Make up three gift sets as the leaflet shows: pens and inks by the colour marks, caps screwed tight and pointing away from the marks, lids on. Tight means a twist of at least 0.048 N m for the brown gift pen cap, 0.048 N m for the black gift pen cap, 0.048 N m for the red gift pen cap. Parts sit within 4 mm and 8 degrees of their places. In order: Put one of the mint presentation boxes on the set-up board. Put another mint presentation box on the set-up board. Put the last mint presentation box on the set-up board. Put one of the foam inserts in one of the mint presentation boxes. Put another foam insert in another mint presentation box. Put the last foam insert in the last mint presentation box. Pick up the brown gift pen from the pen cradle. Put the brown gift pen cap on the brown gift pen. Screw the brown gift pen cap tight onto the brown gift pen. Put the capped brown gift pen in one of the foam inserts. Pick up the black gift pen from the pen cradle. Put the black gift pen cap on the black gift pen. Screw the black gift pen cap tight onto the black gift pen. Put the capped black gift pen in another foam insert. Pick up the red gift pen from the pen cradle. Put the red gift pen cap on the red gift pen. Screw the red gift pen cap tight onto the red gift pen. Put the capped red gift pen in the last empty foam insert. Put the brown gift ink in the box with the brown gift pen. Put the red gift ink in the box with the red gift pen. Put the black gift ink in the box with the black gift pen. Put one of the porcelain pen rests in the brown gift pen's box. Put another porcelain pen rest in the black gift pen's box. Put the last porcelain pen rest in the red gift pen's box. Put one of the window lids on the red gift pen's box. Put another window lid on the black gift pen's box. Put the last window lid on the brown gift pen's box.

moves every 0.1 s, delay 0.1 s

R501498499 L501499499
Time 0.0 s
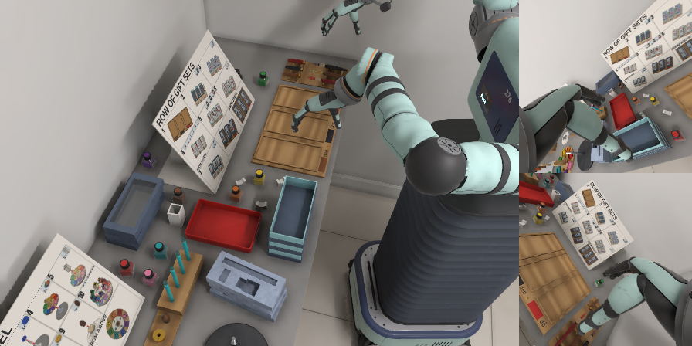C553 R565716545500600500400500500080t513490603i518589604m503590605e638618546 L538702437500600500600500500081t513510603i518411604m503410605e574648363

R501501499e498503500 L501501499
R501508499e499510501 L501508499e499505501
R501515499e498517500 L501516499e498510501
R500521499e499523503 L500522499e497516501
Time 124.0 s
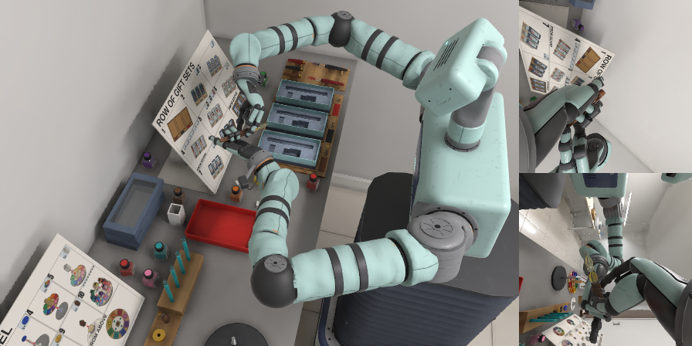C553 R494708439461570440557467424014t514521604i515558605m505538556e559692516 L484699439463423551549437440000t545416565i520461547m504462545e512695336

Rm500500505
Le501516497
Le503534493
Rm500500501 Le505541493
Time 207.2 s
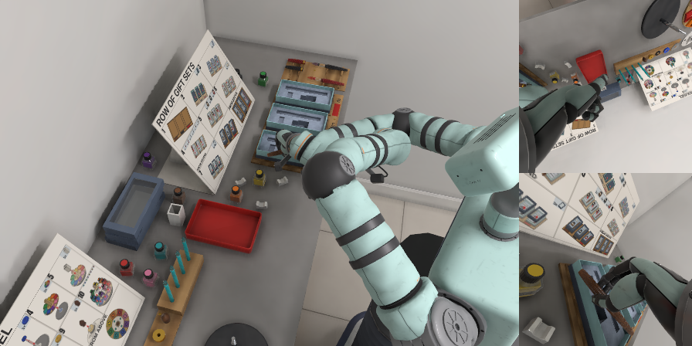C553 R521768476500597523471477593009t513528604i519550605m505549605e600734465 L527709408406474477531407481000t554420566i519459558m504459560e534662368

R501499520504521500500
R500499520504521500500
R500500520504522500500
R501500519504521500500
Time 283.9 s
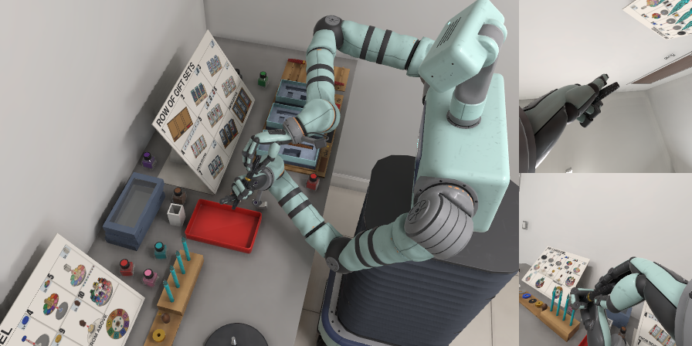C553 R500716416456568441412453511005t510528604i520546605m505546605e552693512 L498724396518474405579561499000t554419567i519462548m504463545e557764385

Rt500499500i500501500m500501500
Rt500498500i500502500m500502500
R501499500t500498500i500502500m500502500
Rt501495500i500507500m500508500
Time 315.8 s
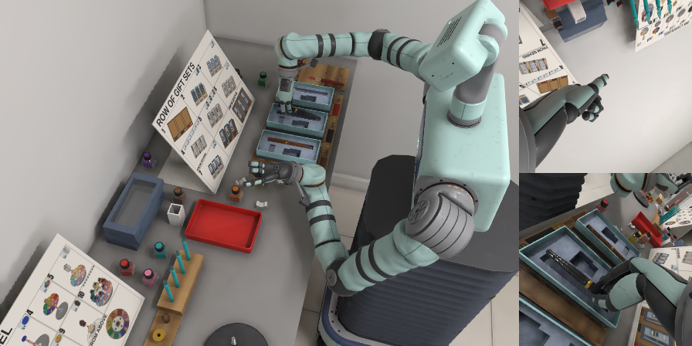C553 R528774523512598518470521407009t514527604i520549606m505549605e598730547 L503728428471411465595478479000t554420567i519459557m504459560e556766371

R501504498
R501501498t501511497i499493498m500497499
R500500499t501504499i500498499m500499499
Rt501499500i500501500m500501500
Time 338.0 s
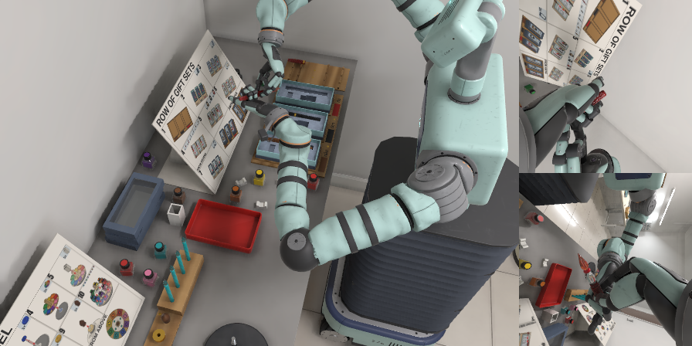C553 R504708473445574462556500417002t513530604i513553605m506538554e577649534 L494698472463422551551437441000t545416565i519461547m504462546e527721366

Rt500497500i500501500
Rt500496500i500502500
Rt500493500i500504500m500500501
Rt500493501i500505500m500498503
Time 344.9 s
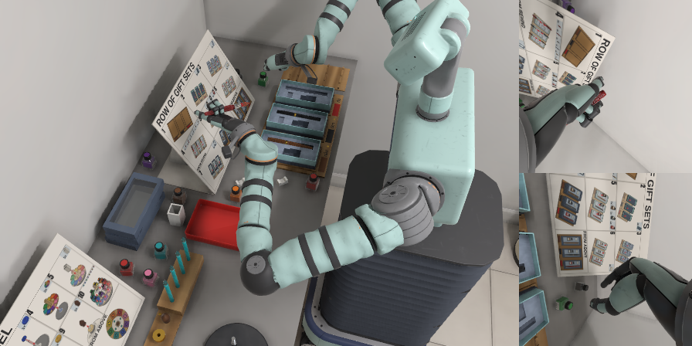C553 R517743537502578562400500504013t513521605i513558605m506536562e584668554 L474698459463422551551437441000t545416565i519461547m504462545e506721353

R509513526500523500500
R509513526500523500500
R509513526500523500500
R509513527500523500500
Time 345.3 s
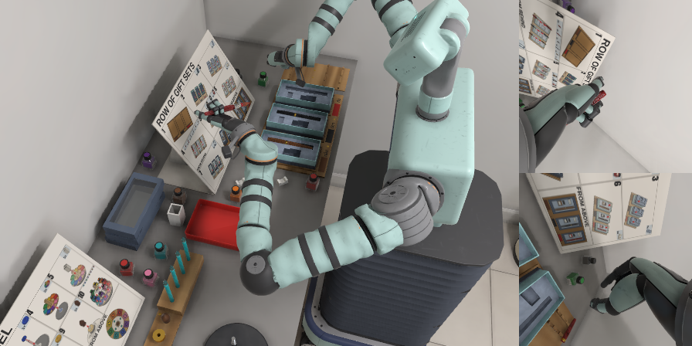C553 R521749548521579558406500534013t513521605i513558605m506536562e581670553 L474698459463422551551437441000t545416565i519461547m504462545e506721353

R509514527500523500500e493513502
R509513527500523501500e492514501
R510513527500523501500
R510513527500523500500
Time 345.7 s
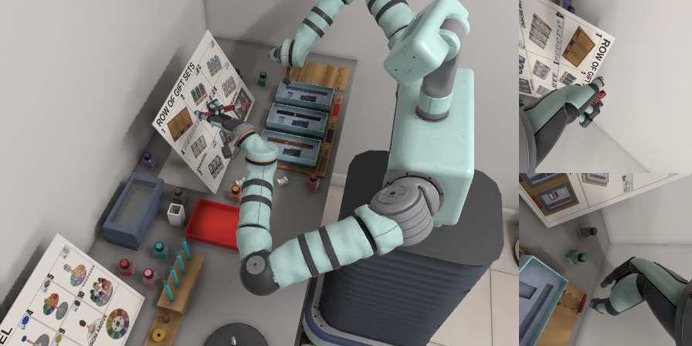C553 R525756560540579546424500565013t513521605i513558605m506536562e578675554 L474698459463423551551437441000t545416565i519461547m504462545e506721353

R510513526500523500500
R510513527500523501500
R509513527500523501500
R510513527500522501500
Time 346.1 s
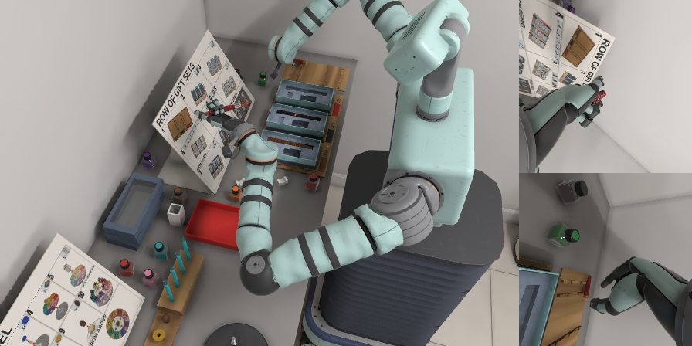C553 R531764573555580526456500590013t513521605i513558605m506536562e573680553 L474698459463423551551437441000t545416565i519461547m504462545e506721353

R510513527500522501500
R511513527500523501500
R511513527501523501500
R511513527501522501500
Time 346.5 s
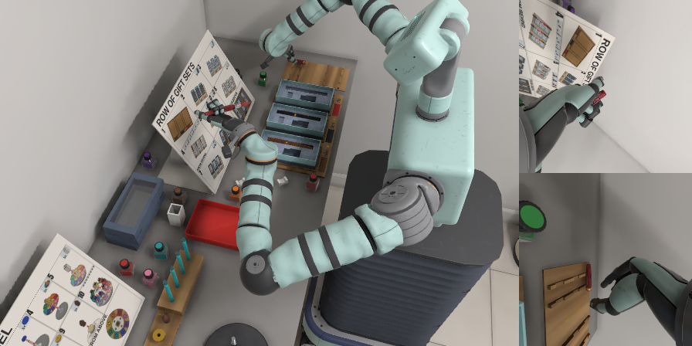C553 R535770583559580508486501599013t513521605i513558605m506536562e570686553 L474698460463423551551437441000t545416565i519461547m504462545e506721353

R510512526501521501500
R510510524501519501500
R508507517500514501500
R505504510500508501500
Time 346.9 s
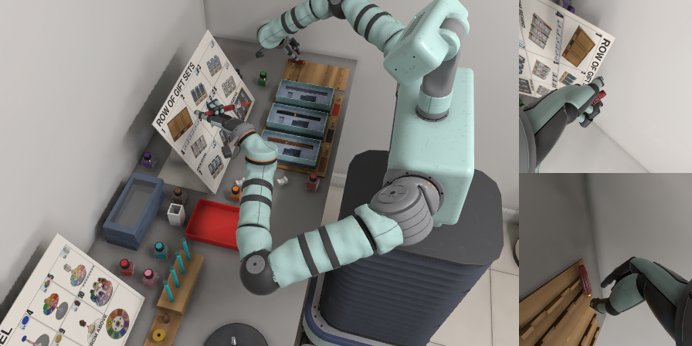C553 R539776596558581487522500598013t513521605i513558605m506536562e565699551 L474698460463423551551437441000t545416565i519461547m504462545e506721353

R503501504501503500500
R501498500501501500500
hold
hold
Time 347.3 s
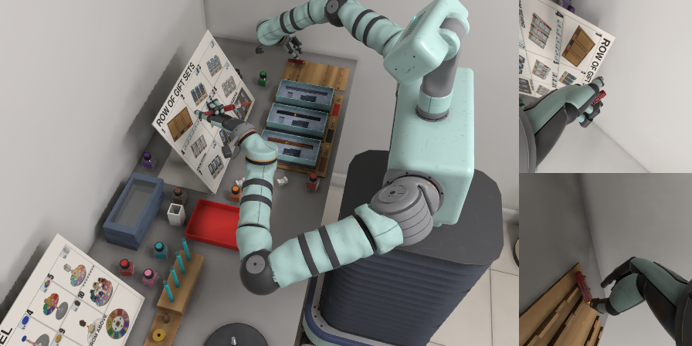C553 R540778598557581484527500596013t513521605i513558605m506536562e564701550 L474698460463422551551437441000t545416565i519461547m504462545e506721353

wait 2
R501498498
hold
R501497498
hold
R501498498
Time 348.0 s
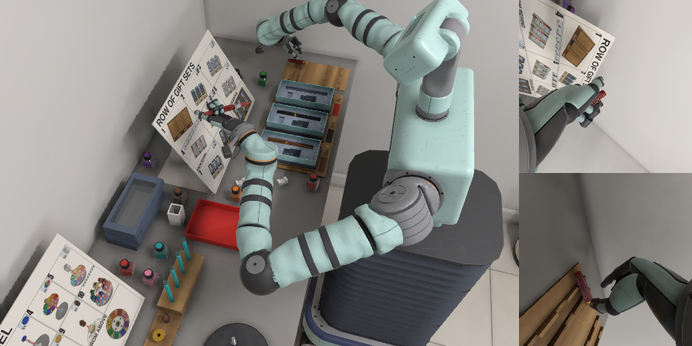C553 R540777597557581484527500596013t513521605i513558605m506536562e564701550 L474698460463422551551437441000t545416565i519461547m504462545e506721353

hold
R500500498
R500503497
R500508496
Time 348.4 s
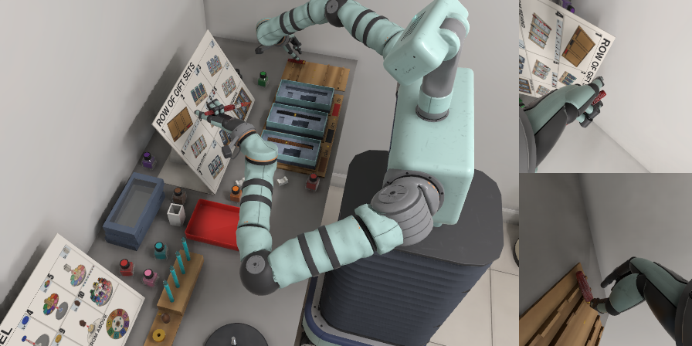C553 R540778597557581484527500596013t513521605i513558605m506536562e564701550 L474698460463422551551437441000t545416565i519461547m504462545e506721353

R499511497
R499510497
R501507498
hold
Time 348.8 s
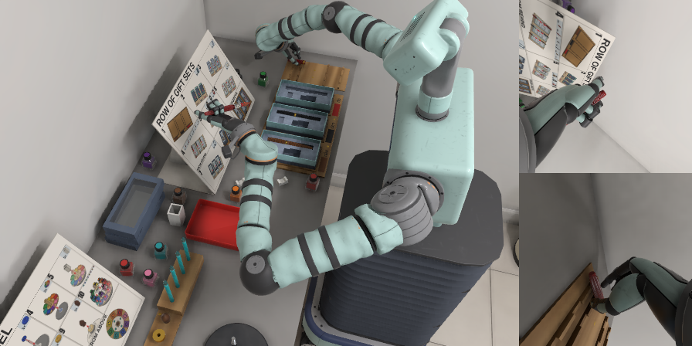C553 R539783596557581484527500596013t513521605i513558605m506536562e563705548 L474698460463423551551437441000t545416565i519461547m504462545e506721353

R501499499
hold
Rt500501500
Rt500505500i500495500
hold
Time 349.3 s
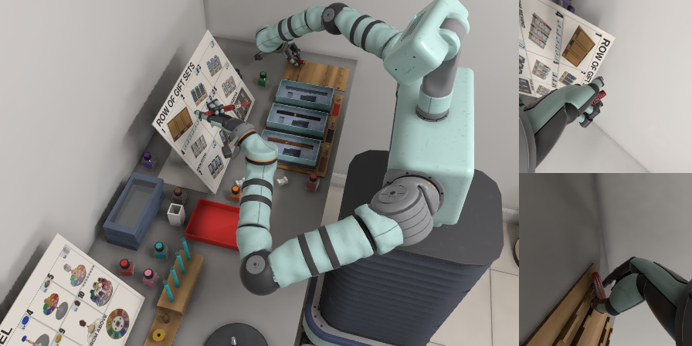C553 R539784596557581484527500596013t513522605i513558605m506536562e562706548 L474698460463422551551437441000t545416565i519461547m504462545e506721353

Rt500505500i500495500
Rt499505500i500495500
Rt499505500i500495500
Rt500502500i501497500
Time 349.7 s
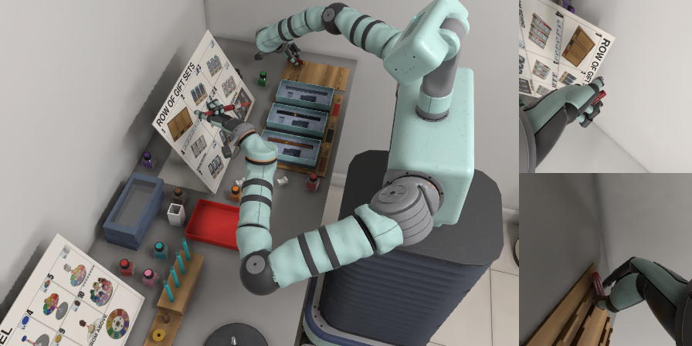C553 R539784596557581484527500596004t513527605i513552606m506536562e562706548 L474698460463422551551437441000t545416565i519461547m504462545e506721353

Rt501504498i501495498
Rt501508497i501491497m500500498
Rt501511496i501490496m500500497
hold
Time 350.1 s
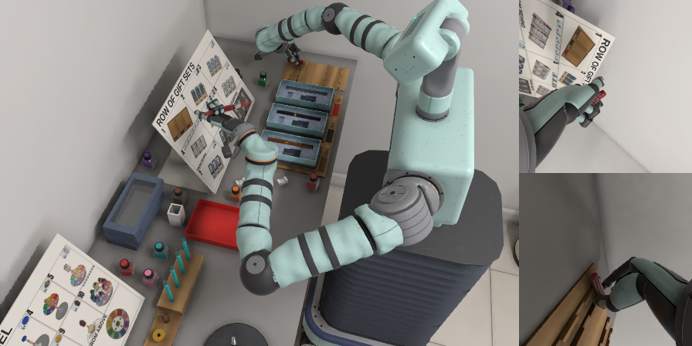C553 R539784596557581484527500596003t513528604i513551605m506537562e562706548 L474698460463422551551437441000t545416565i519461547m504462545e506721353

Rt501511497i502490497m500500497
Rm500500497
hold
hold
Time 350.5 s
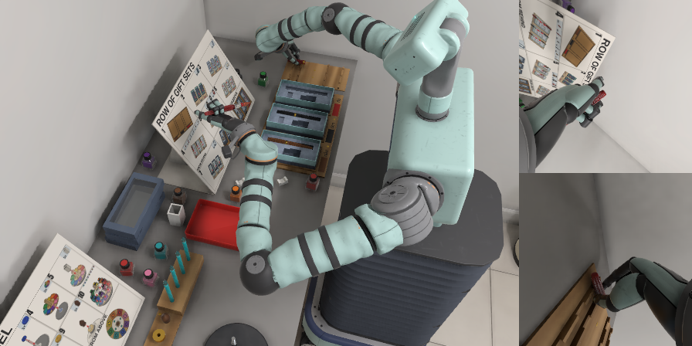C553 R539784596557581484527500596002t513529604i514551605m506537557e562706548 L474698460463422551551437441000t545416565i519461547m504462545e506721353

Ri501489496m500500497
R501495498
R502490498
R502480499m500501498
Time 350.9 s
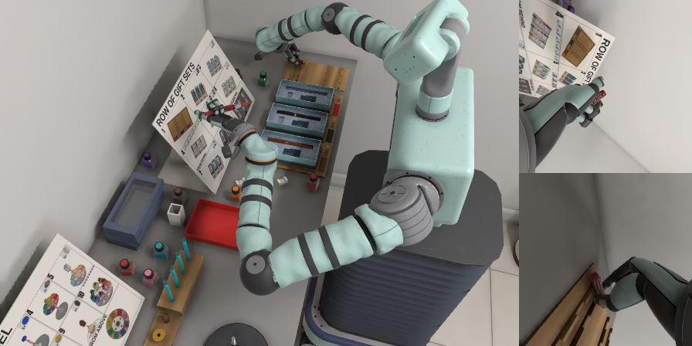C553 R539784596557581484527500596002t513529604i513550605m506537555e562706548 L474698460463422551551437441000t545416565i519461547m504462545e506721353

R500471498
R499463497500498500500e504472503
R496459494500495501500 L501499498499500500500
R486463485501489502500 L501499498497500499500
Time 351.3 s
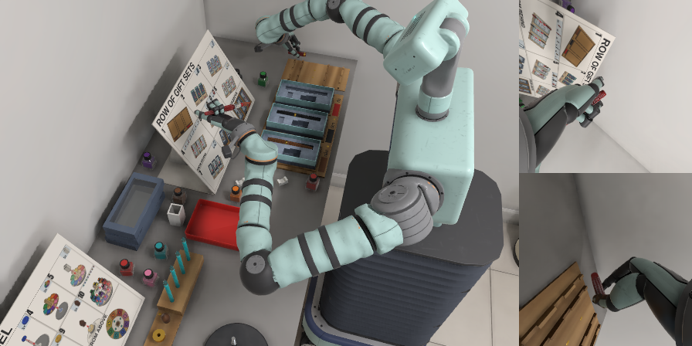C553 R538770596557581486524500597003t513529604i513550605m506538553e566692551 L474698460463423551551437442000t545416565i519461547m504462545e506721352

R477470477501482503500 L501499498496501498500
R470476471502476504500 L500500498495501498500
R466480466502473504500 L500500499494501498500
R466480463502472504500 L500499499493501498500
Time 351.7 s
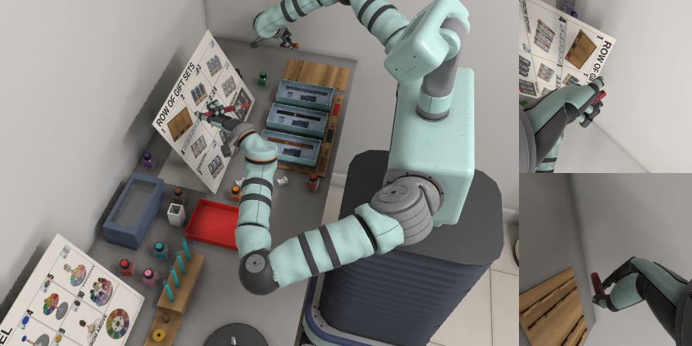C553 R529760588554584502499498600003t513529604i513550605m506538553e569683551 L474698459462426556549433445000t545416565i519461547m504462545e505717351

R467479461503471504500 L500500499493500497500
R470479459503471504500 L500499499494500497500
R472479459504471504500 L500499499494501498500
R473478458504471503500 L501500499494501498500
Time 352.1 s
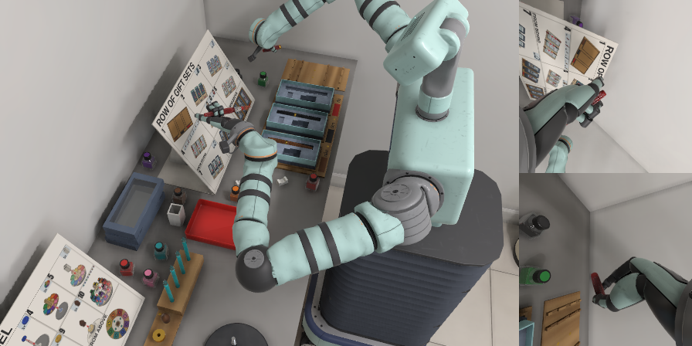C553 R513751572543586528456493590003t513528604i513550605m506538553e569676550 L473699460460434563546426451000t545416565i519461547m504462545e504710350

R475478457504471502500 L500499499494501498500
R478478455505471502500 L500499499494501498500
R481478454506471502500e496489493 L500499499494500498500
R483478454506472502500 L501499499494500498500
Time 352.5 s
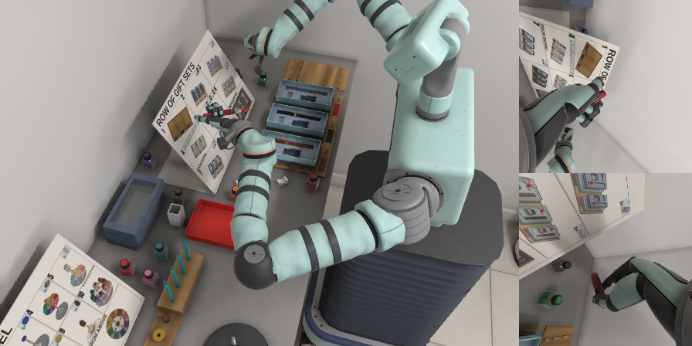C553 R501742554522584549422485561003t513528604i513550605m506538553e569672548 L473700460459441569543421457000t545416565i519461547m504462545e504704349

R485479453507472501500 L501499500494501498500
R488480453508471500500t502511497 L500499500494501498500
R491481453508471500500 L500500499494501497500
R494482453509472500500 L501500500494501497500
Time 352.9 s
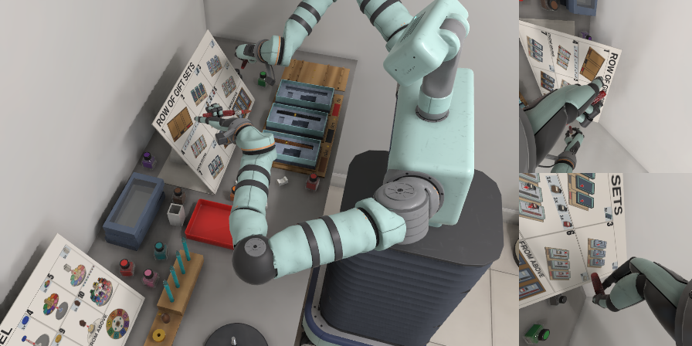C553 R492732531492577563403479514003t513528605i513550605m506538553e567667545 L472700460458449575540415465000t545416565i519461547m504462545e504696348

R496483453510472499500e495491492 L501499500494500498500
R499484453510472498500 L500499499494500498500
R501485453511473498500 L500499499494501498500
R504487455512473498500 L501500500494501498500
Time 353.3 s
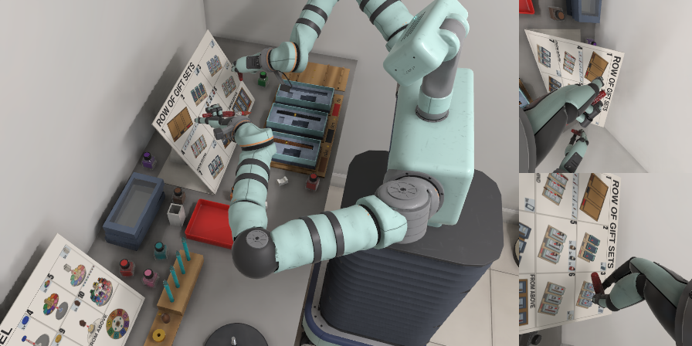C553 R489725513468568566405481474003t513528605i513550605m506538553e566664543 L472701460457457579537412472000t545416565i519461547m504462545e504691348

R506488456512473497500e496491491 L501499500494501498500
R508490458513474497500e497487491 L500499500494501498500
R511492459513474496500 L500499500494500498500
R513493461514474496500 L500500500494500498500
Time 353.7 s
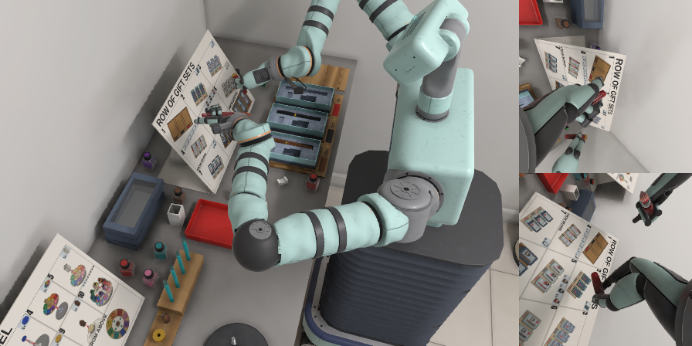C553 R491719490442557559427495432003t514528605i513550605m506538553e564658537 L472702460457466584534408480000t545416565i519461547m504462545e504683349

R514494463515475496500 L500500500494501498500
R516496466516476495500 L501499500494501498500
R518497467516476495500 L501499500494500498500
R519498470517476495500e501480482 L501499500494500498500
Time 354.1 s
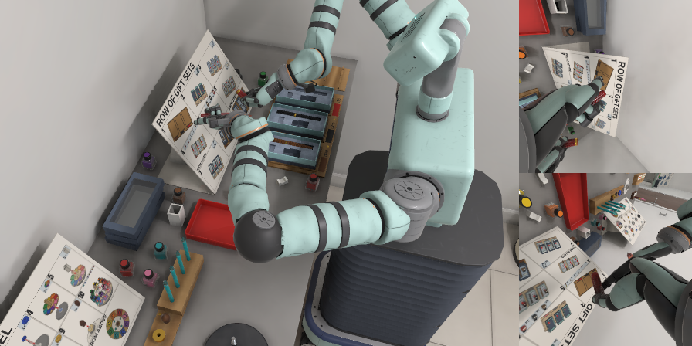C553 R496717476427549548453515413003t514528605i513550605m506538553e563654533 L471703461457474587532406487000t545416565i519461547m504462545e505679350

R520499473517477494500 L501499500494501498500
R520499476517478494500 L500499500495501498500
R519500479516480494500 L500499500495500498500
R515500485512485496500 L501499500496500498500
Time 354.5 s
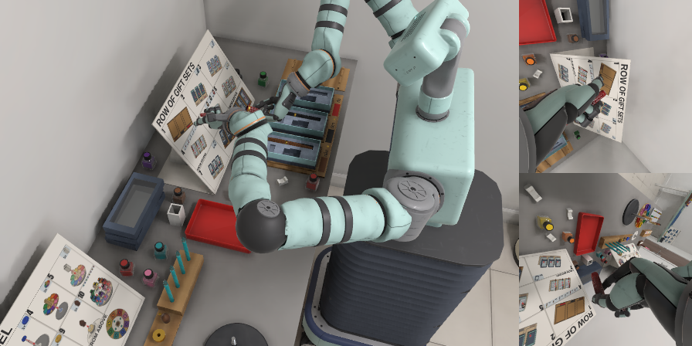C553 R505717461416545530492545411003t514528605i513550605m506538553e565642522 L471703461457483589528404496000t545416565i519461547m504462545e507672352

R510499491508491497500 L501499500497500499500
R505500497504496498500
hold
R501499500
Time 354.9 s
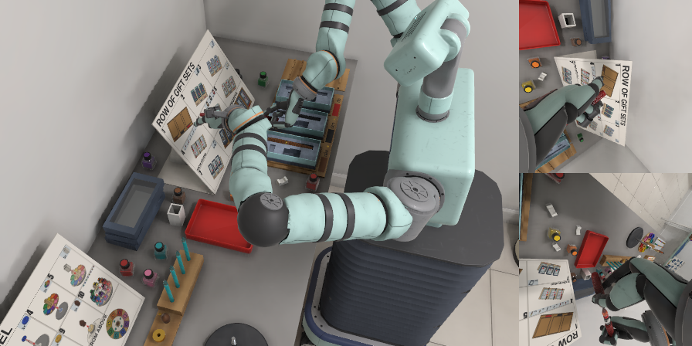C553 R508718458414545525504554416003t514528605i513550605m506538553e566639519 L471704461457487589527404499000t545416565i519461547m504462545e507670353

R501498500500500500500
hold
hold
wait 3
R502500501
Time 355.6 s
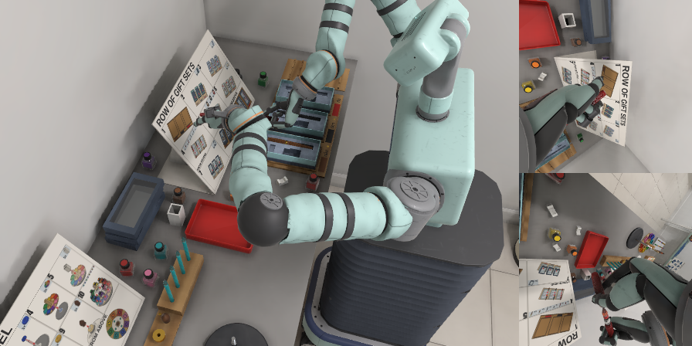C553 R508718458414546525504554416003t514528605i513550605m506538553e566639519 L471704461457487589527404499000t545416565i519461547m504462545e507670353

hold
hold
hold
R501498500501499499500
R501498501502499498500
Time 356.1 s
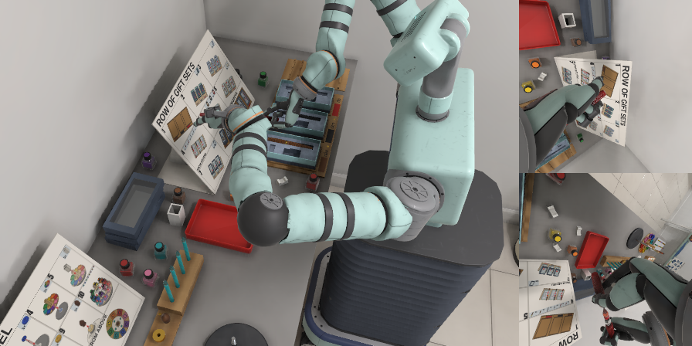C553 R508718458415546525504554416003t514528605i513550605m506538553e566639519 L471704461457487589527404499000t545416565i519461547m504462545e507670353

R501497501502498496500
R501496501502498495500t500511496i501490497
R500496501501499496500
R499497500501499498500
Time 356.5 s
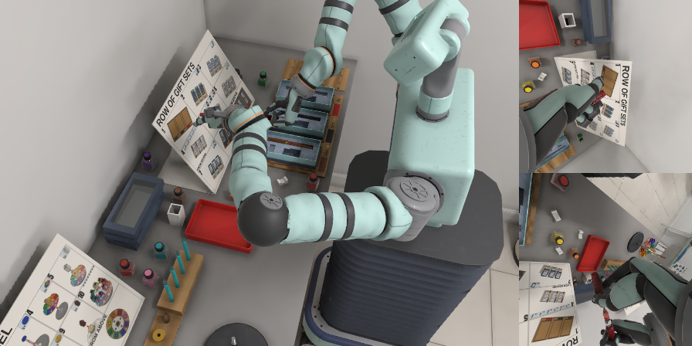C553 R508717459417550524510556418003t513529605i513551605m506538553e569635516 L471704461457487589527404499000t545416565i519461547m504462545e507670353

R496497499
R492495497
R489494496e495501495
R488494496e492505499
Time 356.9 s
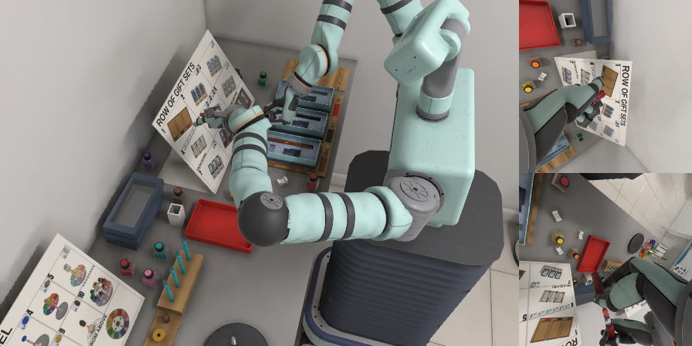C553 R506716458417551523511556418002t513529604i513551606m506538553e569634515 L471704461457487589527404499000t545416565i519461547m504462545e507670353

R488494496e493505499
R488494496
R489494497
R491494497
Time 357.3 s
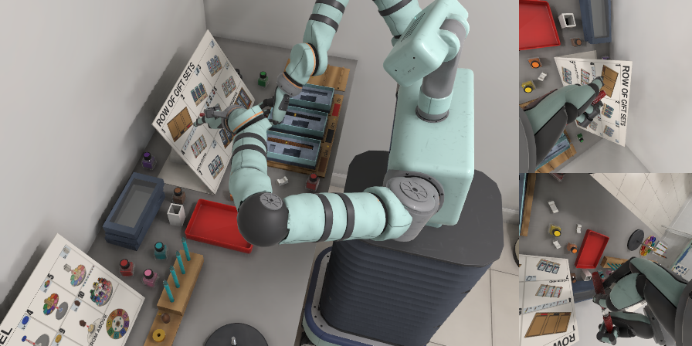C553 R500714456417551524511556418002t513529604i513551606m506538553e566636513 L471704461457487589527404499000t545416565i519461547m504462545e507670353

R493495497
R494496498
R495497498
R495497498
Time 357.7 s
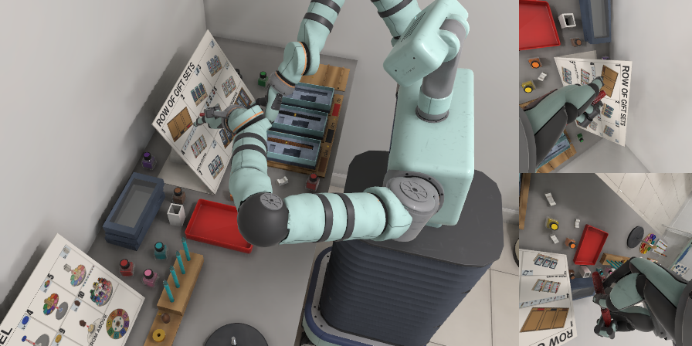C553 R496713455417551524511556418002t513529604i513551606m506538553e565635511 L471704461457487589527404499000t545416565i519461547m504462545e507670353

R497497499497499499500
R500497501492497498500
R501498503482493495500
R500498504473490492500
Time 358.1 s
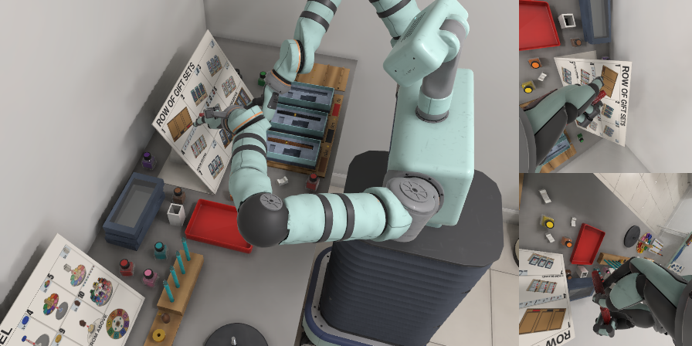C553 R494712454418554519514551415002t514529604i513551606m506538553e565637514 L471704460457487589527404499000t545416565i519461547m504462545e507670353

R499498505468489491500 L501499502500500500500
R498498506467489491500 L501499502
R499498507471490492500
R500498505477492495500
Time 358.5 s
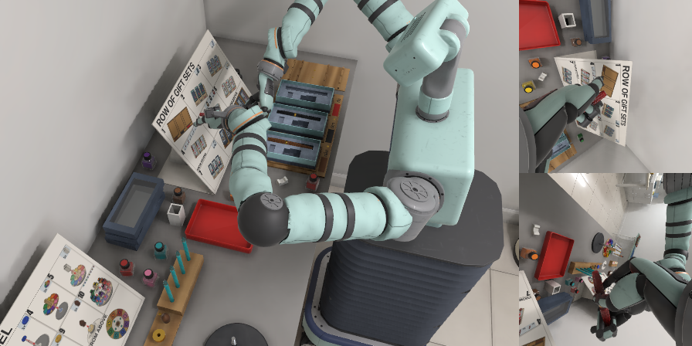C553 R494712455427564476534502406002t514529604i513551606m506538553e562672543 L471704461457488590527404499000t545416565i519461547m504462545e507670353

R501498501486495498500
Rt500509497i502488496
hold
hold
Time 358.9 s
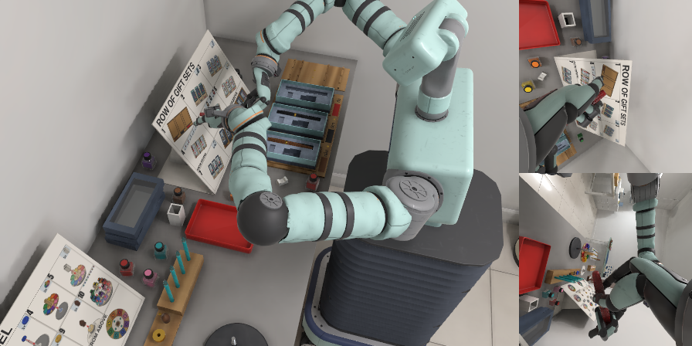C553 R494712456431561461539486409002t513529604i513551606m506538553e562682547 L471704461457487590527404499000t545416565i519461547m504462545e507670353

hold
hold
Rt500505498i501494498
Rt500501500i500500501
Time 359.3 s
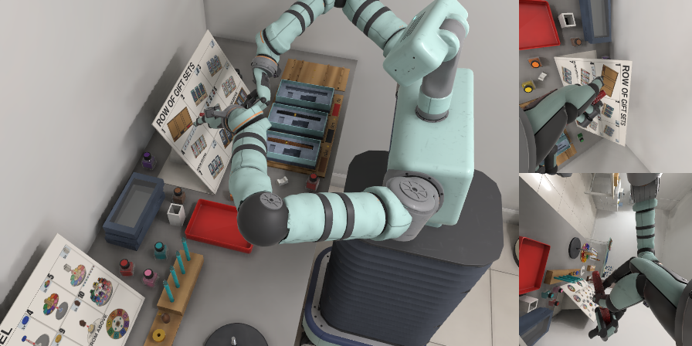C553 R494712455431561461539486409002t513529604i513551606m506538553e562683547 L471704461457487590527404499000t545416565i519461547m504462545e507670353

Rt500499500i500501500
Rt500498500i500501500
Rt500498500i500502499
Rt500497500i500503500
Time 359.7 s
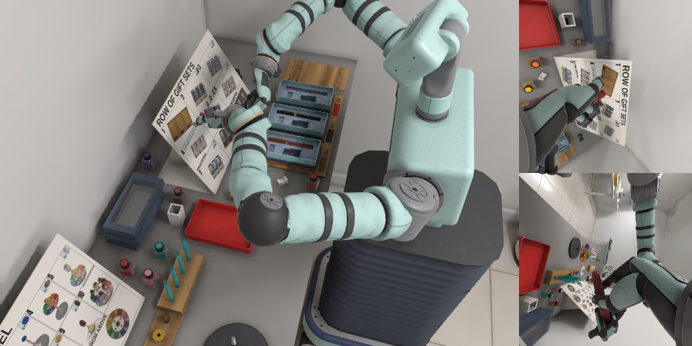C553 R494712455431561461539486409005t513527604i513553606m506538553e562683547 L471704461457487590527404499000t545416565i519461547m504462545e507670353

Rt500493500i500506499m500499503
Rt500494500m500498504
Rm500498506
Ri500501500m500500505
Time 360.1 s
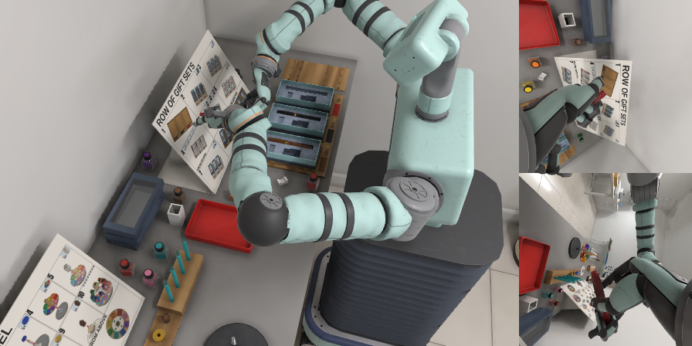C553 R494712455431561461539486409013t513521604i513558605m506536556e562683547 L471704461457487590527404499000t545416565i519461547m504462545e507670353

R504496501m499501505
R508492504e505506505
R511490505e507505506
R512489506m500500501e508500505
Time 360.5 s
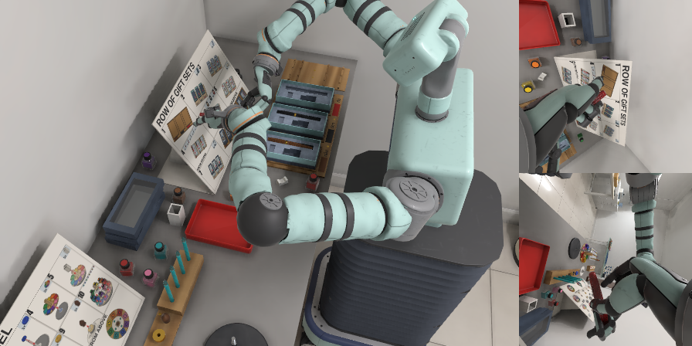C553 R495710456431561461539486409014t513520604i513559605m505536561e563683548 L471704461457487589527404499000t545416565i519461547m504462545e507670353

R510491504
hold
hold
hold
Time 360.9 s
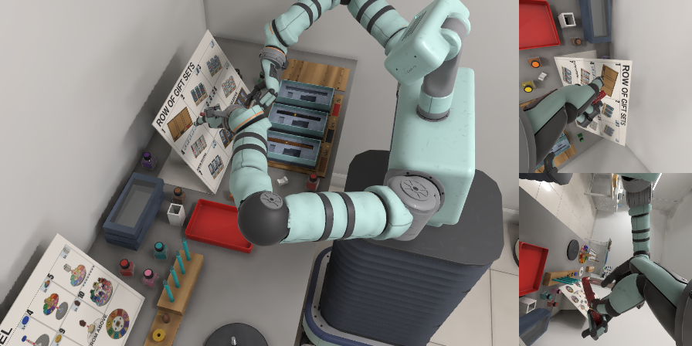C553 R499708458431561461539486409014t513520604i513559605m505536562e566682550 L471704461457487590527404499000t545416565i519461547m504462545e507670353

hold
R502498500
R502498500t500496501i500504501m500500504
Rt499487502i500514502m499504520
